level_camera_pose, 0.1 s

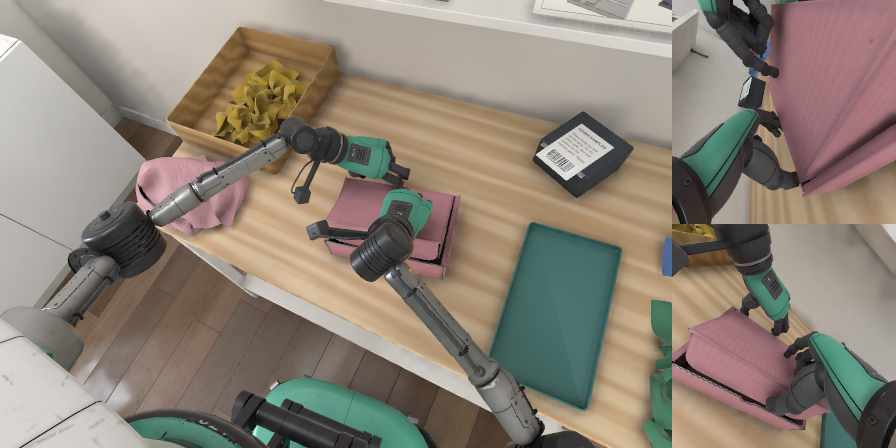R -14 665 325, 3 99 11, 31 -11 95, 47, tips 15 5 124, 15 89 125, 6 44 67, -10 42 59, -22 41 54. L -45 718 467, 17 94 31, -94 6 33, 66, tips 15 -6 125, 24 -88 125, 6 -87 125, -10 -40 66, -22 -39 60. Base. Camera 776, -17 88 45, 98 19 0
R497666331503599511531489595047t500500500i500500500m500500500r500500500l500500500 L489679367517594531406506533066t500500500i500500500m500500500r500500500l500500500 B500500500

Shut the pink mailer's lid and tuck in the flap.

R496669329504599515531484594047i500501500r500500499l500501500 L489680366517594531406506533067t500500499i502500499l501500501
